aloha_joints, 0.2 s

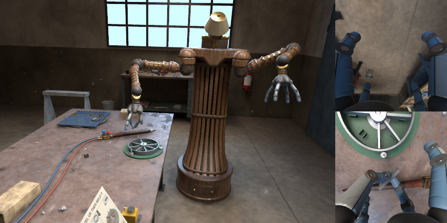R joints 86 95 -111 108 83 -62 129, 562 -594 881, 13 -4 -99, -27 -96 0, 1, tips 0 -11 178, 115 0 177, 0 10 178, -116 0 177. L joints 95 117 -84 127 102 -64 -3, 551 479 1163, 32 4 -95, -75 62 -23, 195, tips 0 110 179, 110 0 179, 0 -110 179, -110 0 179. Torso joints 312. Base. Camera 2238 -53 1571, -94 -15 -31, -17 99 3
[1.662, 2.034, -1.467, 2.209, 1.783, -1.121, -0.056, 1.00, 0.000, 0.110, 0.179, 0.110, 0.000, 0.179, 0.000, -0.110, 0.179, -0.110, 0.000, 0.179, 1.500, 1.666, -1.942, 1.888, 1.449, -1.080, 2.258, 0.01, 0.000, -0.011, 0.178, 0.115, 0.000, 0.177, 0.000, 0.010, 0.178, -0.116, 0.000, 0.177, 0.312, 0.000, 0.000, 0.000]

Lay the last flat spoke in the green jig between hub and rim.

[1.663, 2.034, -1.466, 2.209, 1.784, -1.122, -0.057, 1.00, 0.000, 0.110, 0.179, 0.110, 0.000, 0.179, 0.000, -0.110, 0.179, -0.110, 0.000, 0.179, 1.398, 1.646, -1.936, 1.896, 1.417, -1.098, 2.397, 0.00, 0.000, 0.015, 0.160, 0.115, 0.000, 0.177, -0.001, -0.026, 0.149, -0.116, 0.000, 0.177, 0.312, 0.000, 0.000, 0.000]
